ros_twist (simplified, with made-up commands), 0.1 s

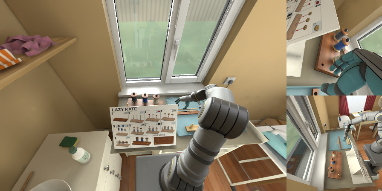R 431 -138 194, 0 2 -100, 58 81 2, 30, tips 13 18 105, 17 60 105, 3 60 105. Base. Camera 21 153 717, 72 -5 -69, -6 -100 0

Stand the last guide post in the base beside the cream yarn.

twist: {linear: {x: -0.142, y: -0.183, z: -0.067}, angular: {x: -0.02, y: -0.01, z: -0.12}}
gripper: {position: 0.030}
thumb: {thumb_x: 0.000, thumb_y: 0.000, thumb_z: 0.000}
index: {index_x: 0.000, index_y: 0.000, index_z: 0.000}
middle: {middle_x: 0.000, middle_y: 0.000, middle_z: 0.000}
cmd_vel: {linear: {x: 0.000, y: 0.000}, angular: {z: 0.00}}
